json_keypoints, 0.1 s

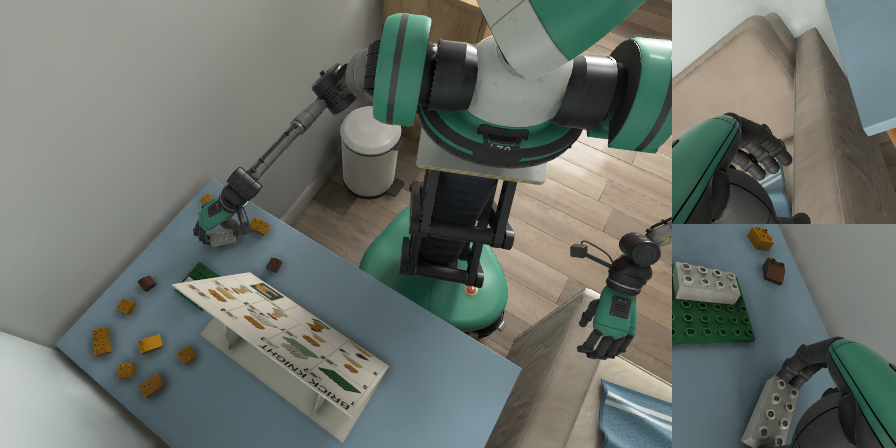R 242 -612 747, 0 -2 -100, 41 -91 1, 57, tips 15 11 124, 24 83 125, 7 83 125, -10 40 61, -21 40 55. L 353 268 814, 16 -3 -99, -98 9 -17, 46, tips 15 -17 124, 21 -77 125, 4 -78 125, -12 -78 122, -27 -80 109. Base. Camera 670 -171 1782, -44 -13 -89, -20 98 -4
{"right": {"points": [241.7, -610.2, 867.4, 225.9, -576.9, 746.8, 257.4, -647.5, 748.0], "thumb": [14.9, 10.8, 124.4], "index": [23.6, 83.0, 125.3], "middle": [6.8, 83.2, 124.7], "ring": [-9.8, 40.0, 60.9], "little": [-20.9, 39.8, 55.2]}, "left": {"points": [332.9, 272.0, 932.2, 320.3, 271.3, 808.5, 384.8, 265.6, 819.4], "thumb": [14.9, -16.8, 124.2], "index": [20.9, -77.2, 125.4], "middle": [4.1, -77.5, 124.9], "ring": [-12.4, -78.2, 121.7], "little": [-27.5, -79.7, 109.3]}, "base": [0.0, 0.0, 0.000]}

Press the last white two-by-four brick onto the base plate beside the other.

{"right": {"points": [247.3, -611.0, 906.1, 230.5, -586.7, 785.7, 264.6, -639.1, 786.6], "thumb": [18.0, 50.5, 114.3], "index": [21.6, 61.1, 122.2], "middle": [6.2, 63.2, 119.7], "ring": [-9.8, 40.2, 58.6], "little": [-20.8, 39.8, 53.7]}, "left": {"points": [332.8, 272.2, 932.4, 320.2, 271.4, 808.6, 384.8, 265.8, 819.6], "thumb": [14.8, -16.5, 124.3], "index": [20.9, -77.7, 125.1], "middle": [4.1, -78.1, 125.2], "ring": [-12.4, -78.3, 121.6], "little": [-27.4, -79.7, 109.3]}}
